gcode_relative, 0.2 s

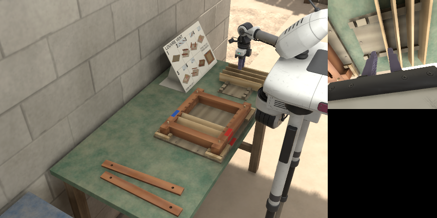R 549 -446 146, 0 2 -100, 0 -100 -2, 26. Base. Camera -38 1237 1171, 45 -66 -60, -84 -53 -4

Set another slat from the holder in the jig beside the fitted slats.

G91 G1 X-0.1 Y-4.3 Z-3.2 A-0.2 B0.1 C-0.1 S26.1
